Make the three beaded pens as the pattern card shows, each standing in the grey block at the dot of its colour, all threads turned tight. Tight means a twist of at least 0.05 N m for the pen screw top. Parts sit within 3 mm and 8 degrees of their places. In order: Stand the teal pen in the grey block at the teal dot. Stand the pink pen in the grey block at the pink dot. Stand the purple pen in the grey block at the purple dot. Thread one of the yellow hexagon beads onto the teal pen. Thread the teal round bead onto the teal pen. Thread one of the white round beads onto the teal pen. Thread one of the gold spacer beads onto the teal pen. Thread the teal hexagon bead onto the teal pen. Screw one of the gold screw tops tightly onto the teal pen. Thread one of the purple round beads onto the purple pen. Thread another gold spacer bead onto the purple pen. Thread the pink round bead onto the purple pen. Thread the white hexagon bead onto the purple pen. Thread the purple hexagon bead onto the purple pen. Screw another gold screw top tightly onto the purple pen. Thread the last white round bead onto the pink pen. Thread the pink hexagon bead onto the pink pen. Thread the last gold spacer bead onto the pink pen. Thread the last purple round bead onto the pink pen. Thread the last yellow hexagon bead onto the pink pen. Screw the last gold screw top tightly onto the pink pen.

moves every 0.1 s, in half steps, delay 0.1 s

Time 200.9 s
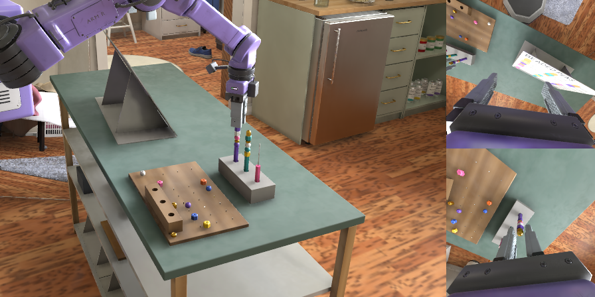C527 R515643569500600500522500598022e454545516 L444584621500600501436500577094e354520604

R467518484497336507500
R470518486497336507500
R470516486497336507500
R470514488497336507500
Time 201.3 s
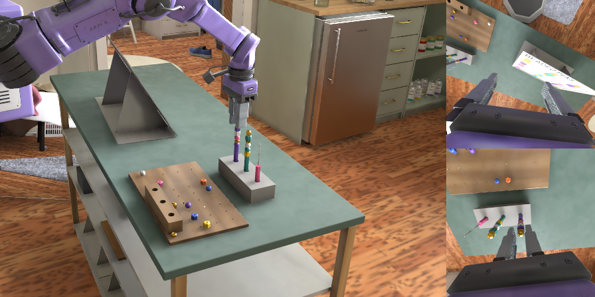C527 R515644569500600500438500578022e459547509 L444584621500600501436500577094e354520604

R470514490497336507500
R468514490499336506500
R469514492499334504500e522576515
R468514490499334504500
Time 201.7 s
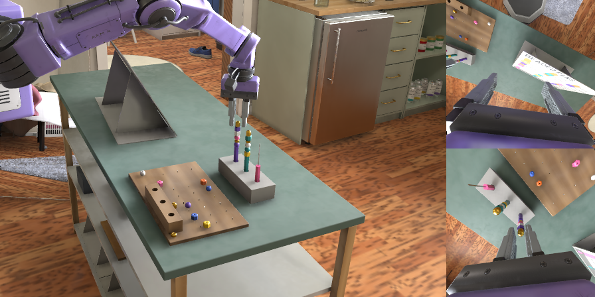C527 R515643569500600500400500501022e462551505 L444584621500600501436500577094e354520604

R471512492499334504500
R471510492499334504500
R471510494499334504500
R471510496499332504500
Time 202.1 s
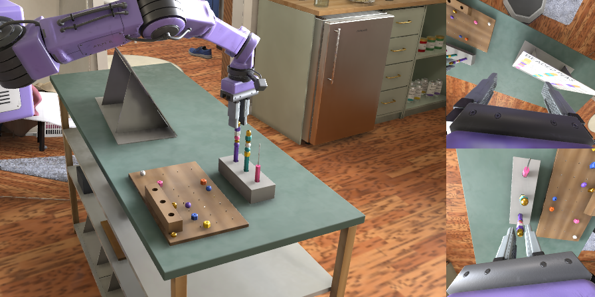C527 R515643569500600500436500423022e465556500 L444584620500600501436500577094e354520604

R471510496498332502500e509566533
R471510496498332502500e509568535
R471510496498332502500
R471508496499332504500
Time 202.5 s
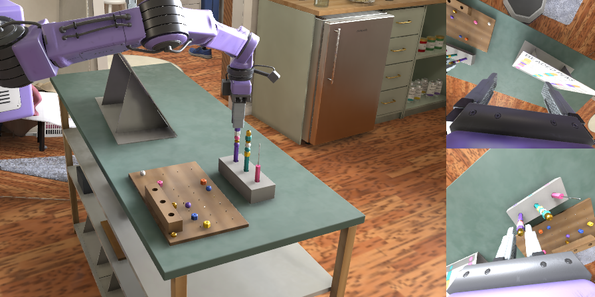C527 R515643569500600500521500402022e467560497 L444584621500600501436500577094e354520604

R471508498499340504500
R469508498498382502500
R470508500498430502500
R468508501498468502500
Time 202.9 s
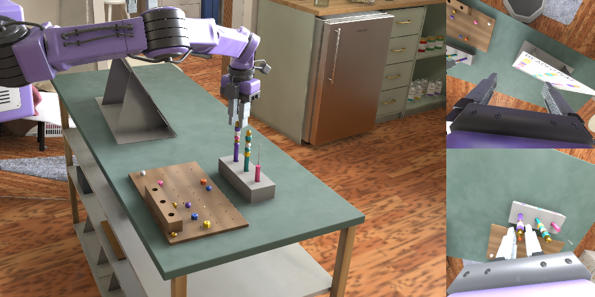C527 R515644569500600500583500444022e468564495 L444584621500600501436500577094e354520604

hold
hold
hold
R469508498496542503478
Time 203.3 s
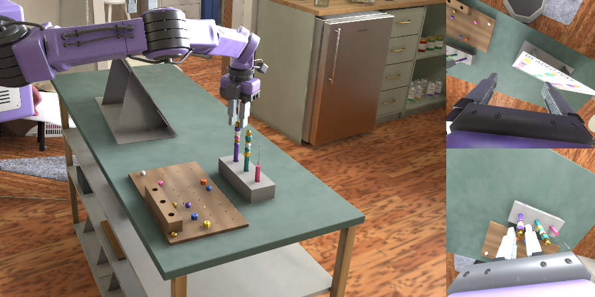C527 R515644569500600500586500449022e468565494 L444584621500600501436500577094e354520604

R469508496496592503500e490518560
R469508496496634501500e491514564
R469508496496648501500
R469510494496654501500
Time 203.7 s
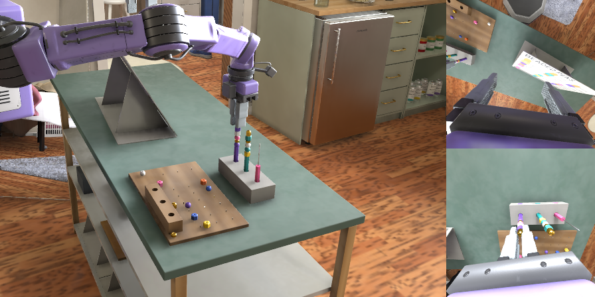C527 R515644569500600500550500413012e467563495 L444584621500600501436500577094e354520604

R469510494496654503500
R469510494494656503500
R471510494494656503500e484512571
R469510492494656501500e488516570
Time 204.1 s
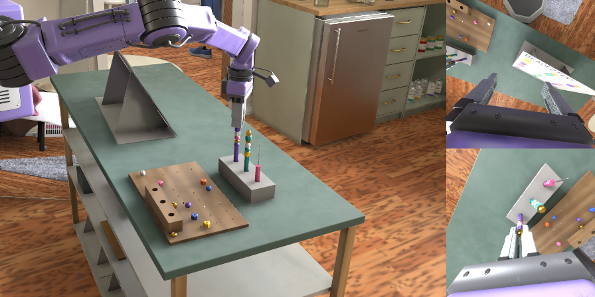C527 R515644569500600500464500407012e466558498 L444584620500600501436499577094e354520604

R469512492494656501500e488520568
R470512490494656501500
R470514490494658503500
R470514490494658503500
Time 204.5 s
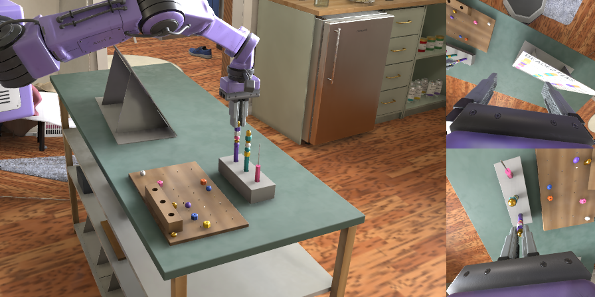C527 R515644569500600500405500469012e464554501 L444584620500600501436500577094e354520604

R470514488494658503500
R470514488494658503500e488530568
R470514486494658503500e489534566
R470516486494658503500e489536562
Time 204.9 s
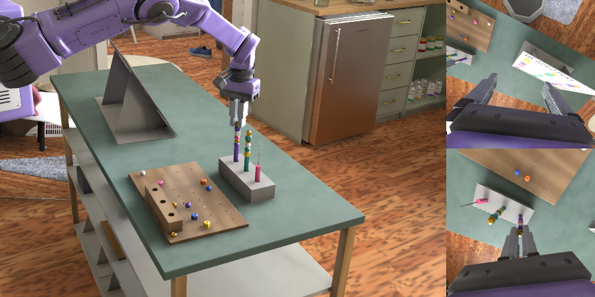C527 R515644569500600500417500555012e461549506 L444584621500600501436500577094e354520604

R470516486494658503500e491540566
R470516486492658503500
R471516484492658503500
R471518484492660503500
